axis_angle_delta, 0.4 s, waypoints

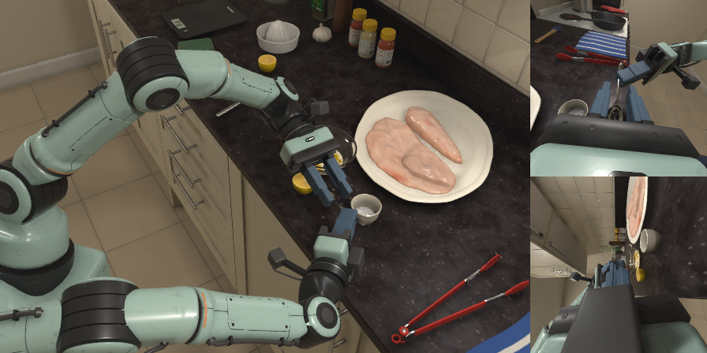R 532 284 1018, 9 99 -5, 17 -6 -98, 1. L 501 326 1027, 66 -66 -36, -70 -71 0, 30. Camera 551 -339 1722, -19 68 -70, 96 26 0

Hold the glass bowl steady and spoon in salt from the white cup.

right position: -0.1 -0.1 0.0; gripper: 0.0
left position: -2.8 4.4 2.6; rotation: -0.03 0.44 0.90 7.2; gripper: 3.3
